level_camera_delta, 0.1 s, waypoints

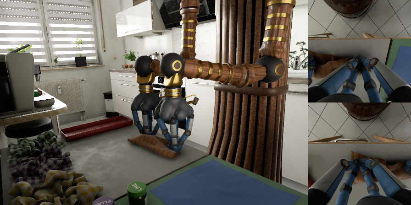R -40 320 838, 0 100 0, -15 0 -99, 0, tips 0 -10 180, 11 -1 180, 0 9 180, -10 0 180. L 58 316 699, 0 100 0, 99 0 -15, 1, tips 0 11 182, 10 1 184, 0 -9 183, -9 1 183. Base. Camera 1100, -1 22 98, 100 5 0

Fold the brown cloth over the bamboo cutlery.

R506502505501500500500t500514491i480501487m500478487r520499487 L507501506500500500499t500480489i472499484m500528485r527499486 B500500500
